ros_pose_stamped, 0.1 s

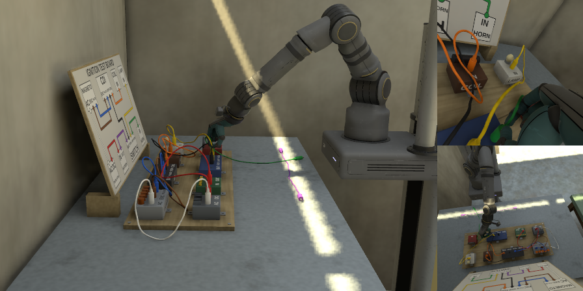R 535 42 72, 21 11 -97, 50 -87 1, 0, tips 15 30 90, 16 45 91, 6 37 54. Base. Camera 505 1514 470, 1 -97 -26, -100 -1 1
pose: {position: {x: 0.5350, y: 0.0421, z: 0.0722}, orientation: {x: -0.960, y: -0.255, z: -0.114, w: 0.027}}
gripper: {position: 0.0000}
thumb: {thumb_x: 0.0145, thumb_y: 0.0298, thumb_z: 0.0902}
index: {index_x: 0.0158, index_y: 0.0446, index_z: 0.0913}
middle: {middle_x: 0.0058, middle_y: 0.0374, middle_z: 0.0539}
base: {forward: 0.0000, left: 0.0000, turn_left: 0.000}

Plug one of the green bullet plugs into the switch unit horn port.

pose: {position: {x: 0.5353, y: 0.0421, z: 0.0729}, orientation: {x: -0.960, y: -0.255, z: -0.115, w: 0.027}}
gripper: {position: 0.0092}
thumb: {thumb_x: 0.0145, thumb_y: 0.0218, thumb_z: 0.0912}
index: {index_x: 0.0148, index_y: 0.0566, index_z: 0.0913}
middle: {middle_x: 0.0048, middle_y: 0.0375, middle_z: 0.0589}
